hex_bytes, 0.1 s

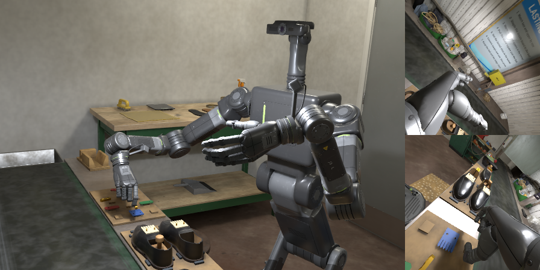R -230 618 1461, 2 100 0, 45 -1 -89, 35, tips 16 12 111, 15 81 112, 6 44 74, -10 40 66, -22 39 59. L 50 243 1003, -83 12 54, 49 -29 82, 96, tips 15 12 123, 21 -106 124, 4 -106 125, -13 -107 122, -28 -104 102. Base. Camera 688, 1 24 97, 100 -4 0

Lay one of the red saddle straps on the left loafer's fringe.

7906F68397FE7F0800A00800800800800800800800800800800800800800800800801802804800800800000800800800800800800800800800800800800800800800800800800
